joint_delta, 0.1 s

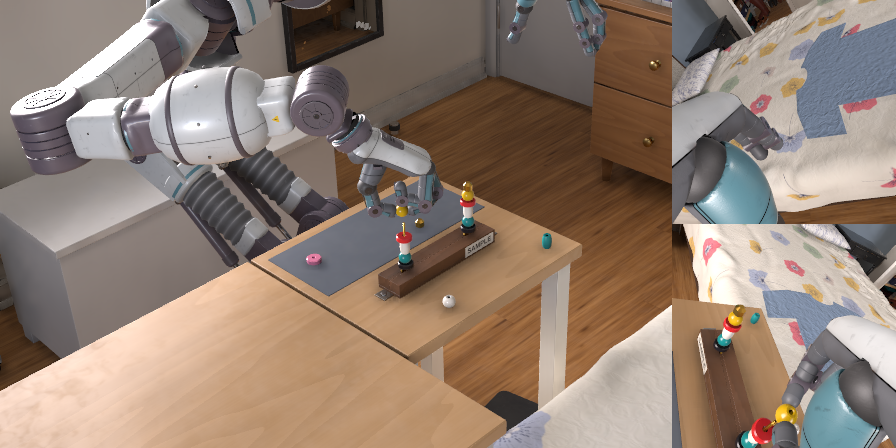R joints 87 88 -43 110 97 -62 -9, 658 -489 129, 0 0 -100, 87 49 0, 6, tips 24 38 133, 27 74 135, 9 55 84. L joints 134 25 -75 105 65 -98 75, 744 -51 268, 0 0 -100, -100 0 0, 119, tips 22 14 152, 30 -130 154, 6 -130 154. Torso joints 287. Camera 1356 -1842 1058, -44 73 -52, 87 48 -7

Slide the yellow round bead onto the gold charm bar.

R495501497501501508494494t500503499i501497499m500500500
